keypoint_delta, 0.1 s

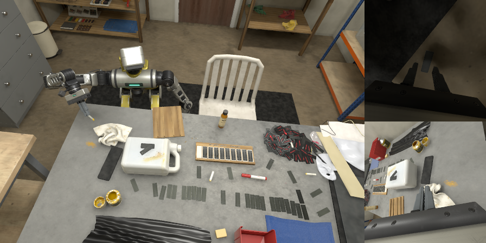R -454 929 710, 40 70 -60, -91 39 -15, 1. L 48 1799 1027, 0 100 0, -91 0 -41, 37. Base. Camera 1848, 4 81 59, 100 -4 0

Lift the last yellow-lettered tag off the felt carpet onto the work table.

R500504500496501499504497500 L500503500501501499501501499 B500500500
